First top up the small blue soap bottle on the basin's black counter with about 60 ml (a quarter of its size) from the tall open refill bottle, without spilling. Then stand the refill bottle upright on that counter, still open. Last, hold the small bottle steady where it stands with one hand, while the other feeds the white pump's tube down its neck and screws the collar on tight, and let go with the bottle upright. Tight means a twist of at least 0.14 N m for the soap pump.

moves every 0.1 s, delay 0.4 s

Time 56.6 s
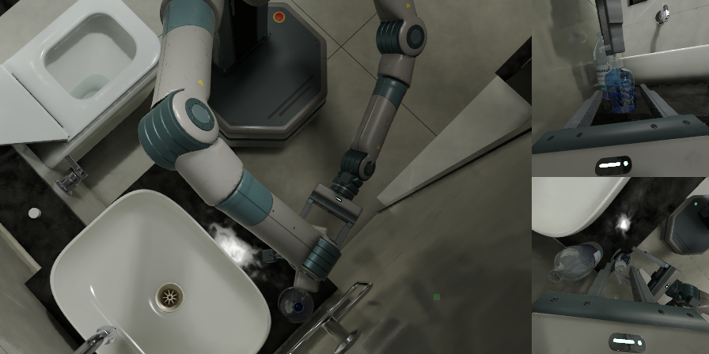C579 R520807260500600500518500598042e462700309 L523831264448500415415500552091e585814401

R500477502 L510498518
hold
hold
hold
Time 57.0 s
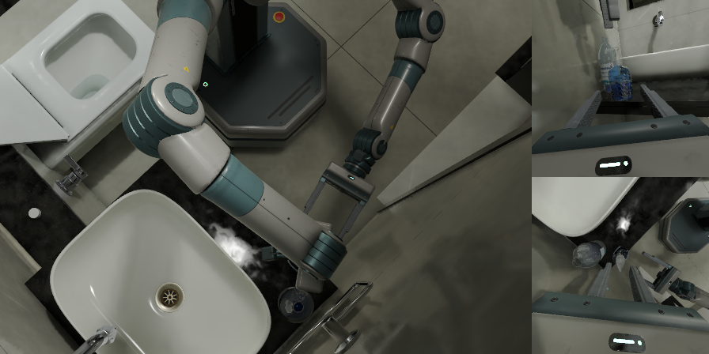C579 R520789260500600500519500598042e457695312 L531831277448500415415500552091e598819413

hold
hold
hold
hold
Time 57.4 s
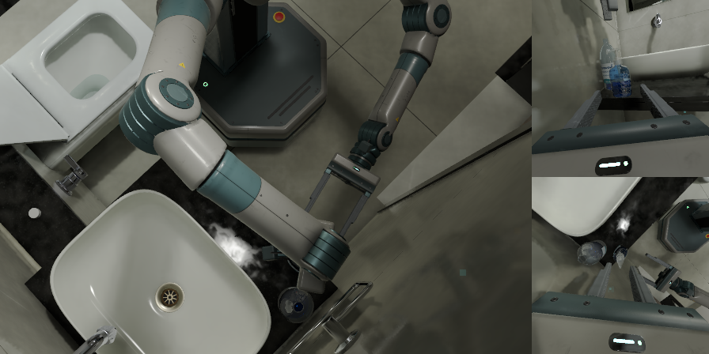C579 R520784260500600500519500598042e456694313 L533831281448500415415500552091e602820416

hold
hold
L500498502
hold
